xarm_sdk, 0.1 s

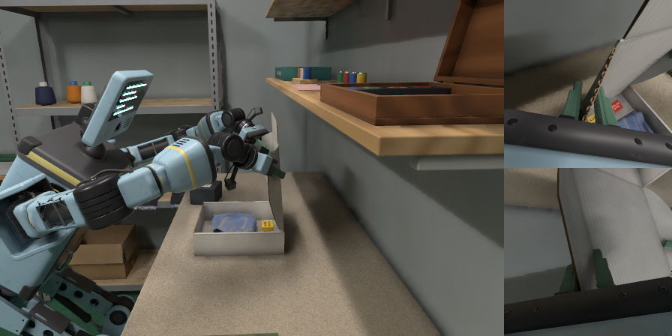R 735 -145 263, 67 55 -50, -63 78 1, 18. L 737 128 265, 66 -56 -50, -64 -77 0, 19. Base. Camera 650 -1147 561, 1 96 -27, 100 -2 -1
right.set_servo_cartesian([734.9, -145.4, 262.7, 179.1, 59.7, -141.8])
right.set_gripper_position(142)
left.set_servo_cartesian([736.5, 128.4, 265.5, 179.6, -59.9, -39.5])
left.set_gripper_position(148)
base.move(0.0, 0.0, 0.0)

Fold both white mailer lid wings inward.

right.set_servo_cartesian([733.1, -139.2, 262.7, 179.1, 59.7, -149.8])
right.set_gripper_position(101)
left.set_servo_cartesian([733.7, 123.2, 265.5, 179.6, -59.9, -31.5])
left.set_gripper_position(111)
base.move(0.0, 0.1, 0.0)
